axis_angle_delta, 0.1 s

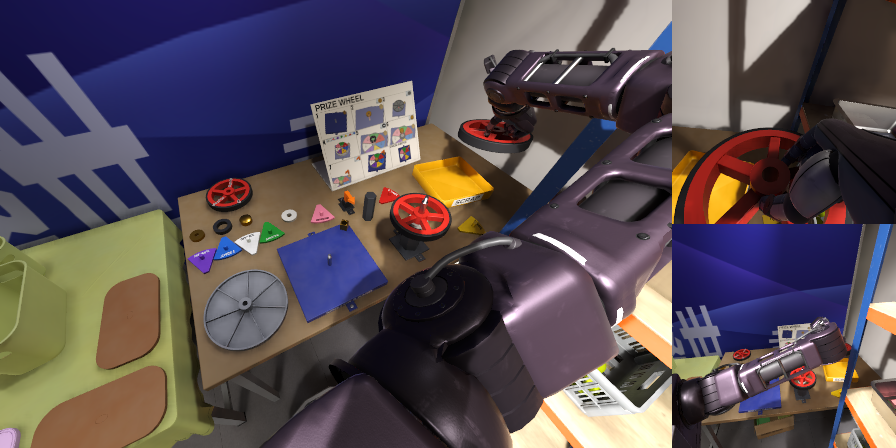R 181 -731 323, 31 -32 -89, -72 -70 0, 19, tips 13 16 105, 12 59 105, 6 37 53, -9 36 47, -18 35 43. Base. Head -48 50. Camera 101 -62 638, 43 -48 -77, -74 -67 0

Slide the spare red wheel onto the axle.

position: 0.2 0.4 -0.1; rotation: 0.00 -0.03 1.00 1.5; gripper: 0.5; thumb: 0.1 1.3 -0.2; index: 0.2 -1.1 -0.3; middle: 0.0 0.0 0.0; ring: 0.0 0.0 0.0; little: 0.1 0.0 0.1
base: 0.0 0.0 0.0
